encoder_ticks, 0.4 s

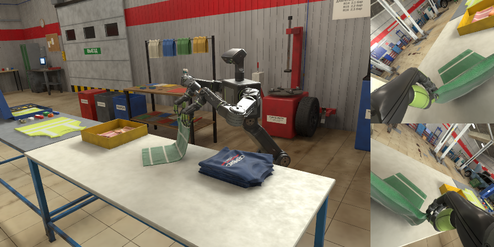R joints 102 39 -91 130 57 -89 90, 440 -91 232, 12 -1 -99, 99 3 12, 0, tips 17 44 123, 25 57 126, 4 51 125, -12 48 122, -28 50 109. L joints 80 50 -67 131 53 -93 70, 450 159 231, 11 0 -99, -99 4 -11, 1, tips 16 -37 124, 21 -53 126, 6 -53 126, -13 -46 122, -28 -49 110. Torso joints 405. Base. Camera 832 1743 729, -22 -93 -29, -97 25 -6
3208,2488,1008,3522,2695,1038,3070,0,17,44,123,25,57,126,4,51,125,-12,48,122,-28,50,109,2955,2622,1289,3540,2648,984,2849,1,16,-37,124,21,-53,126,6,-53,126,-13,-46,122,-28,-49,110,405,0,0,2048

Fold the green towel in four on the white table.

3199,2487,1004,3529,2691,1035,3078,0,20,73,106,19,35,116,5,44,121,-12,49,122,-28,51,109,2946,2622,1285,3548,2647,980,2860,0,20,-74,105,19,-32,116,5,-42,120,-13,-47,122,-27,-49,109,405,0,0,2048
